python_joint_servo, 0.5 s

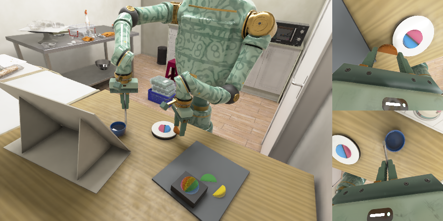R joints 92 9 -116 63 -99 78 -21, 539 -72 118, 0 1 -100, 77 -64 0, 6. L joints 23 -1 -15 97 115 159 -84, 434 153 64, 0 1 -100, -52 -85 -1, 56. Torso joints 450. Base. Camera 967 501 554, -66 -53 -54, -66 75 7
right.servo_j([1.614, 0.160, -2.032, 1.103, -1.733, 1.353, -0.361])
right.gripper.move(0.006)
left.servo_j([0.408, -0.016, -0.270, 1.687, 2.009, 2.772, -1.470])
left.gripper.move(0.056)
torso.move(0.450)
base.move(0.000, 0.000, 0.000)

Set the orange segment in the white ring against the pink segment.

right.servo_j([1.511, 0.129, -2.036, 0.894, -1.710, 1.316, -0.553])
right.gripper.move(0.000)
left.servo_j([0.434, -0.169, -0.361, 1.536, 2.091, 2.560, -1.561])
left.gripper.move(0.055)
